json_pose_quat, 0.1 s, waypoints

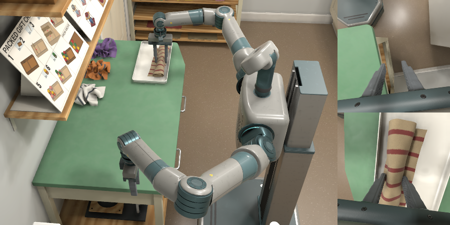R 537 -617 819, 0 1 -100, 100 0 0, 46. L 532 326 896, -1 0 -100, 1 100 0, 44. Base. Camera 289 1256 2195, 8 -72 -69, -100 -10 -2
{"right": {"position": [0.537, -0.617, 0.819], "rotation": [0.001, -0.709, -0.706, -0.002], "gripper": 0.046}, "left": {"position": [0.532, 0.326, 0.896], "rotation": [0.003, -0.007, -1.000, -0.002], "gripper": 0.044}, "base": [0.000, 0.000, 0.000]}

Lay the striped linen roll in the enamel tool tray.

{"right": {"position": [0.538, -0.618, 0.825], "rotation": [0.001, -0.705, -0.709, 0.000]}, "left": {"position": [0.532, 0.327, 0.896], "rotation": [-0.003, -0.007, -1.000, -0.004]}}
